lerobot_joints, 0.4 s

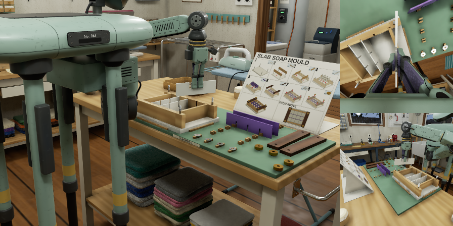R joints -60 115 62 114 55 102 -39, 589 -45 1023, 1 -1 -100, -44 -90 0, 3. Torso joints 584. Base. Camera -531 -917 1354, 71 64 -31, 67 -74 1
{"j1.pos": -59.6, "j2.pos": 115.5, "j3.pos": 61.9, "j4.pos": 114.1, "j5.pos": 54.8, "j6.pos": 101.8, "j7.pos": -38.7, "grip.pos": 2, "t1.pos": 584.3, "forward.pos": 0.0, "left.pos": 0.0, "turn_left.pos": 0.0}

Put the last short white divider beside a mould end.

{"j1.pos": -70.7, "j2.pos": 113.7, "j3.pos": 64.6, "j4.pos": 120.8, "j5.pos": 56.9, "j6.pos": 97.5, "j7.pos": -51.5, "grip.pos": 0, "t1.pos": 584.3, "forward.pos": -0.1, "left.pos": -0.1, "turn_left.pos": 0.0}
